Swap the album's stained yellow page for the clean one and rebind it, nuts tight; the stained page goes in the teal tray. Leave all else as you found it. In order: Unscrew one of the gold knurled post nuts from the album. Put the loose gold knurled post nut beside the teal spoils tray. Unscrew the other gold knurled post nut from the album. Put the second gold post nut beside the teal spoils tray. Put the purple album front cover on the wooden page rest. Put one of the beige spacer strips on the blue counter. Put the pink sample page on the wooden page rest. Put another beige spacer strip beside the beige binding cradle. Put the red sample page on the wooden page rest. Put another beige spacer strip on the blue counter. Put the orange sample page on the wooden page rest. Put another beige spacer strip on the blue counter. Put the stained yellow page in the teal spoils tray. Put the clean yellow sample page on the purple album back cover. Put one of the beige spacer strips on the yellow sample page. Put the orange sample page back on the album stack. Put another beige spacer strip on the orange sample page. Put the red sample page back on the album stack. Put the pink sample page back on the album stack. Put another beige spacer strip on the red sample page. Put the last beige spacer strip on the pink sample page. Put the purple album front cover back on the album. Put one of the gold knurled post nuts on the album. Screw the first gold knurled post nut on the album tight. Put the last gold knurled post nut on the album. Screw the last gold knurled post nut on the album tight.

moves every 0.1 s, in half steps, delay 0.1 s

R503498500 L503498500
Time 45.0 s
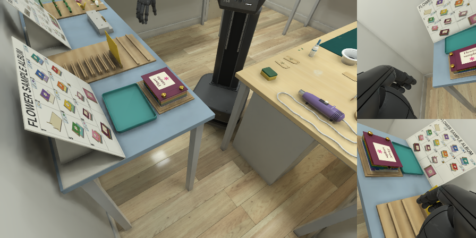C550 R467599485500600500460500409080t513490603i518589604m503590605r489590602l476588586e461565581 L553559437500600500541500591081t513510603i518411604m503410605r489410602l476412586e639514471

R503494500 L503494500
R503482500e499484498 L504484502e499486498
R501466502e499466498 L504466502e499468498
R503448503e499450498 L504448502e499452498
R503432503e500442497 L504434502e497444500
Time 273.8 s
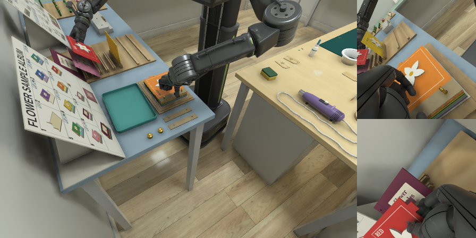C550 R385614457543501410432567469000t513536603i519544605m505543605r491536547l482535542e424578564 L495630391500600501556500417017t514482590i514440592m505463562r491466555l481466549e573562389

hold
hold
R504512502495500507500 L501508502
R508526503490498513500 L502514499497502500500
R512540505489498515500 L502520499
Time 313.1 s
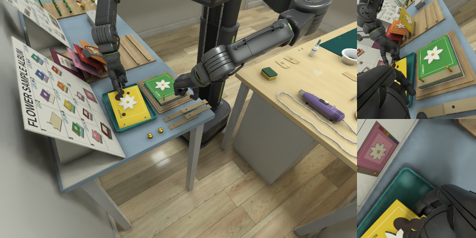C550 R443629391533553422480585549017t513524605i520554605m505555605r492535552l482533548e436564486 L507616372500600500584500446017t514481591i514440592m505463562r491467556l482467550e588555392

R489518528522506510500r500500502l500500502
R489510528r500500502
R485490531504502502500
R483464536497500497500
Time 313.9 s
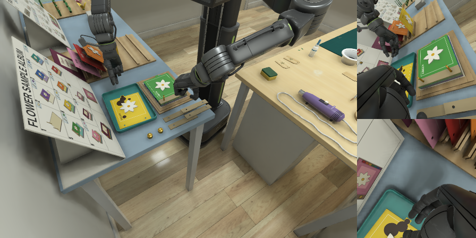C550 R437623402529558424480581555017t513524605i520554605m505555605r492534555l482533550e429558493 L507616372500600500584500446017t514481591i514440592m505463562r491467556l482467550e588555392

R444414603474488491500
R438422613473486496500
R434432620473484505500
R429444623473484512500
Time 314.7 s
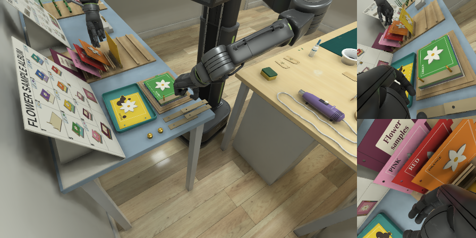C550 R416602438538537415467591525017t513524605i520554605m505555605r492534555l482533550e412550539 L507616372500600500584500446017t514481591i514440592m505463562r491467556l482467550e588555392

R431504635469480550500e533504650
R440514633469478556500e543502640
R447522626465478561500
R459530619464478565500
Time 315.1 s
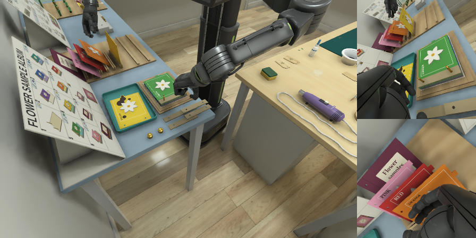C550 R404603459538533414442581505017t513524605i520554605m505555605r492534555l482533550e416551564 L507616372500600500584500446017t514481591i514440592m505463562r491467556l482467550e588555392

R474532599468480561500
R489526570475484548500
R498520544482490534500
R501516528487492524500
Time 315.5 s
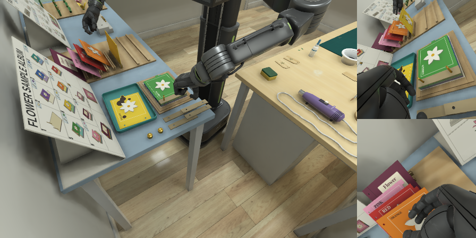C550 R400607473538530412420558485017t513524605i520554605m505555605r492534555l482533550e424552580 L507616372500600500584500446017t514481591i514440592m505463562r491467556l482467550e588555392

R504514523487492522500
R505514522488492520500
R507514520488492520500e520528520
R510514518488492520500e521536522
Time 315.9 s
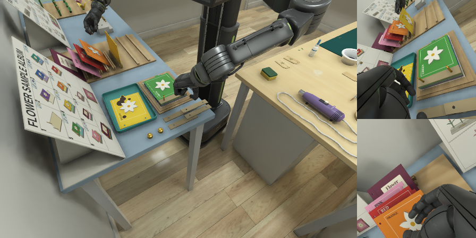C550 R400610477538528412414546478017t513524605i520554605m505555605r492534555l482533550e426553583 L507616372500600500584500446017t514481591i514440592m505463562r491467556l482467550e588555392

R511514517490494519500e524546519
R513514515490494519500e525544520
R512514514489494518500e528546521
R510514515489494518500
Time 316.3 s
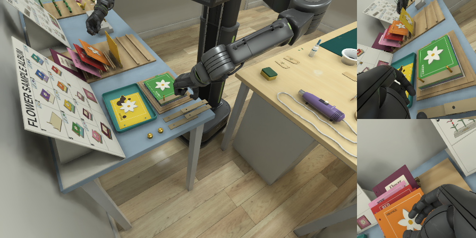C550 R402612479539527412411535471017t513524605i520554605m505555605r492534555l482533550e429559586 L507616372500600500584500446017t514481591i514440592m505463562r491467556l482467550e588555392

R510514515489496518500
R512514514489496518500
R522520513485492526500e532550512
R539532514477484541500e540564510
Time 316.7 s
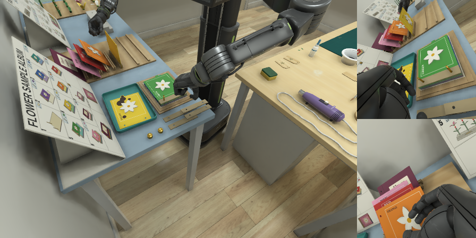C550 R403614481539526412409525467017t513524605i520554605m505555605r492534555l482533550e434566589 L507616372500600500584500446017t514481591i514440592m505463562r491467556l482467550e588555392

R547536512474484543500e539566506
R536528509480488532500
R521512506489494518500
hold
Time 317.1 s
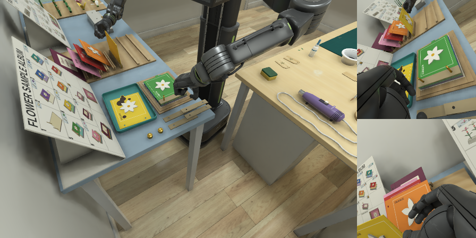C550 R409619483541523412409501458017t513524605i520554605m505555605r492534555l482533550e440576590 L507616372500600500584500446017t514481591i514440592m505463562r491467556l482467550e588555392

hold
hold
R510500487
R518500472e500520487
R526500460e500528482
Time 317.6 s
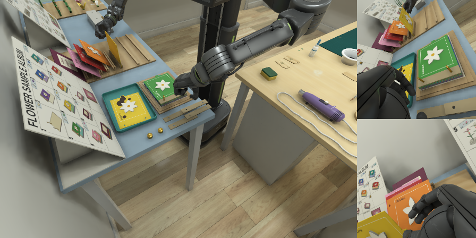C550 R410620482541523412410500457017t513524605i520554605m505555605r492534555l482533550e440577590 L507616372500600500584500446017t514481591i514440592m505463562r491467556l482467550e588555392

R529500457e502530480
R527500458
R527498461
R519498473
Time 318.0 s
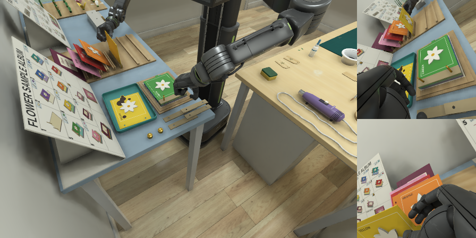C550 R414620476541523412410500457017t513524605i520554605m505555605r492534555l482533550e441581588 L507616372500600500584500446017t514481591i514440592m505463562r491467556l482467550e588555392

R512498487498500501500
hold
R503500500t500504500i500497500m500498500
Rt500506500i500495500m500496500
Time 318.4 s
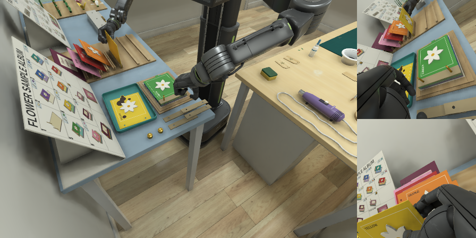C550 R416620472541523412410499457017t513525605i520554605m505555605r492534555l482533550e442585586 L507616372500600500584500446017t514481591i514440592m505463562r491467556l482467550e588555392

Ri500495500m500496500
Rt500506500i500494500m500496500
Rt499505500i500494500m500496500
Rt499505500i500494500m500496501
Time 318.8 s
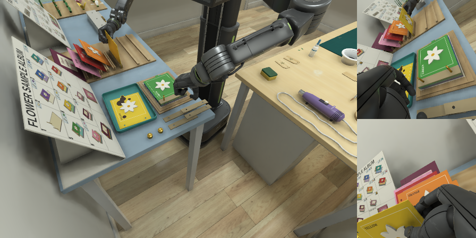C550 R416620472541523412410499457006t513531605i520548606m505550605r492534555l482533550e442585586 L507616372500600500584500446017t514481591i514440592m505463562r491467556l482467550e588555392

Rt500505499i500495499m500496500
R500498500t500501499i500499499m500495500
Rt501508497i499495498m500497498
R500498500t503522490i497488495m500491495r500500498l500500498
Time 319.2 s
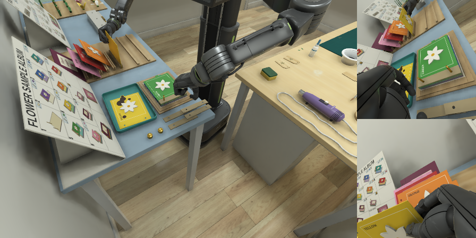C550 R416620472541523412410499457000t512533605i520545606m505546606r492534555l482533550e442585586 L507616372500600500584500446017t514481591i514440592m505463562r491467556l482467550e588555392

Rt505534481i495482492m499486491l501500498
R498500501t506536477i494481490m498485490r500500497
R498498501t505535478m498485490l501501498
R498488501i494480489r500500498
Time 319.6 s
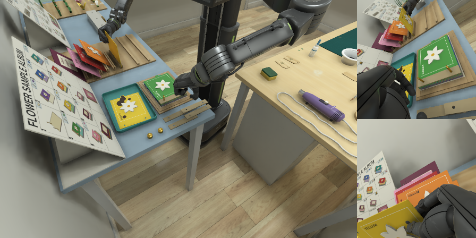C550 R416620472541523412410499457000t513536604i520544606m506545605r492534553l483533548e442585586 L507616372500600500584500446017t514481591i514440592m505463562r491467556l482467550e588555392

R500474500r500500498l500500498
R501464502t506535478i494480490r500500498l500500498
R501462502
R501472502m499485491r500500498l500500498
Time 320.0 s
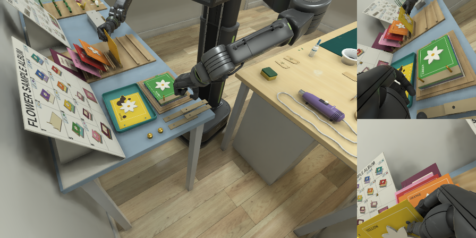C550 R416617472541523412410499457000t512536604i520544606m505544604r492534551l482533546e441584586 L507616372500600500584500446017t514481591i514440592m505463562r491467556l482467550e588555392

hold
hold
Ri494480489r500501499l500501499
hold
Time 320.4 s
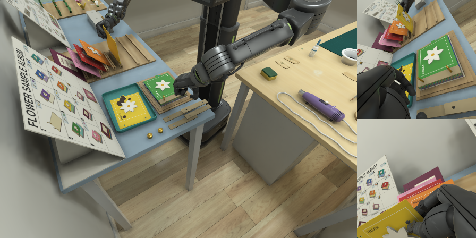C550 R416614472541523412410499457000t512536604i520544606m504545604r492534548l482534544e441583587 L507616372500600500584500446017t514481591i514440592m505463562r491467556l482467550e588555392

hold
R515480484510494475500
R530464467521488453500r500501499l500501499
R538452455529486438500
R537452458534486435500e422408458
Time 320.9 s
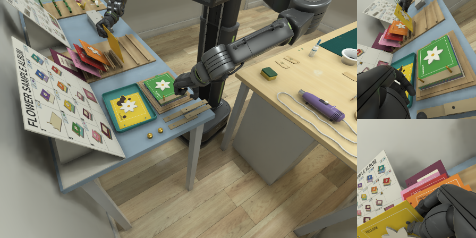C550 R419610468548522415412514454000t512536604i520543606m504545605r492535548l482535543e437579586 L507616372500600500584500446017t514481591i514440592m505463562r491467556l482467550e588555392

R536450456536486435500e440436454
R547446450539480432500
R559440434541474431500
R567436419542470432500
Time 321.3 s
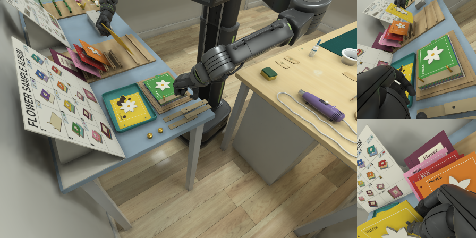C550 R426602459564517425432558455000t512536604i520543606m504545605r492535547l482535542e425568576 L507616372500600500584500446017t514481591i514440592m505463562r491467556l482467550e588555392

R574440405543470440500
R579448396544470447500
R587468389543476458500
R594488388544484468500
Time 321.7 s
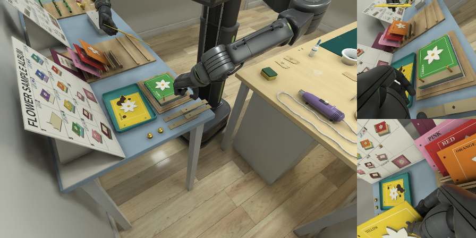C550 R438593443579510440462585464000t512536604i520543606m504545605r492535547l482535542e419574554 L507616372500600500584500446017t514481591i514440592m505463562r491467556l482467550e588555392

R598516393543496479500
R603540402544508486500
R603560417545520491500
R599570431543528492500
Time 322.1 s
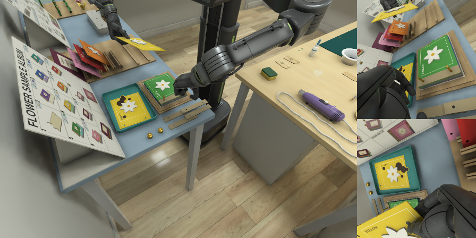C550 R455598427580516442472595487000t512536604i520543606m504545605r492535547l482535542e419577531 L507616372500600500584500446017t514481591i514440592m505463562r491467556l482467550e588555392

R591574446543534492500
R581572457539536490500
R572566467536536490500
R565562474532534488500
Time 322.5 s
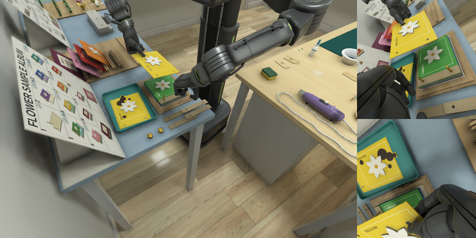C550 R468611418570526433477596514000t512536604i520543606m504545605r492535547l482535542e424580517 L507616372500600500584500446017t514481591i514440592m505463562r491467556l482467550e588555392

R550548484526528491500
R530528492
hold
R504502502
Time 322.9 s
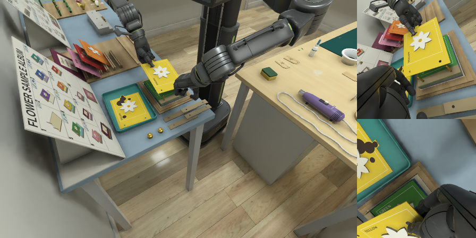C550 R474617416562532429483595527000t512536604i520543606m504545605r492535547l482535542e428583512 L508616372500600500584500446017t514481591i514440592m505463562r491467556l482467550e588555392

hold
hold
R500506500503498495500
R500514500507498489500
R500520497510496487500
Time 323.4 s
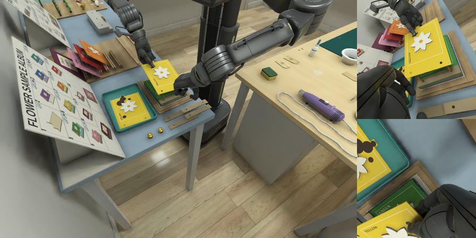C550 R474617415563532429484595528000t512536604i520543606m504545605r492535547l482535542e428583511 L507616372500600500584500446017t514481591i514440592m505463562r491467556l482467550e588555392

R500520497508496485500t508534478i494480489r499501500
R500514497507496489500
hold
hold
